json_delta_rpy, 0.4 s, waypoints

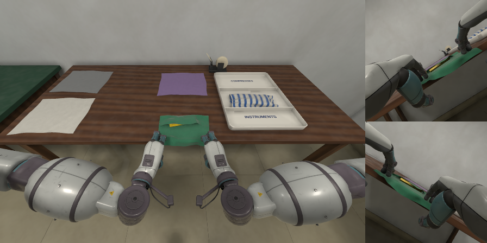R 546 -99 791, 66 9 -74, 74 8 67, 56, tips 21 20 153, 30 96 155, 6 97 154. L 547 93 791, 67 -6 -74, -73 8 -68, 57, tips 21 -19 153, 30 -97 155, 6 -97 154. Base. Head 0 49. Camera 232 0 1322, 66 0 -75, 0 -100 0

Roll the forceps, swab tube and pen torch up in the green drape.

{"right": {"position": {"x": 7.8, "y": 0.3, "z": 5.7}, "rotation": {"roll": -0.1, "pitch": 0.5, "yaw": -0.1}, "grip": 0.35, "thumb": {"thumb_x": 0.1, "thumb_y": 7.0, "thumb_z": -0.5}, "index": {"index_x": 0.0, "index_y": -6.2, "index_z": -0.6}, "middle": {"middle_x": 0.0, "middle_y": -3.4, "middle_z": -0.5}}, "left": {"position": {"x": 7.2, "y": -0.8, "z": 7.1}, "rotation": {"roll": 0.0, "pitch": 0.4, "yaw": 0.0}, "grip": 0.40, "thumb": {"thumb_x": 0.6, "thumb_y": -7.0, "thumb_z": 0.6}, "index": {"index_x": 0.0, "index_y": 6.0, "index_z": -0.2}, "middle": {"middle_x": 0.0, "middle_y": 0.1, "middle_z": 0.0}}, "base": {"forward": 0.2, "left": 0.0, "turn_left": 0.0}, "head": {"pan": 0.1, "tilt": -0.1}}
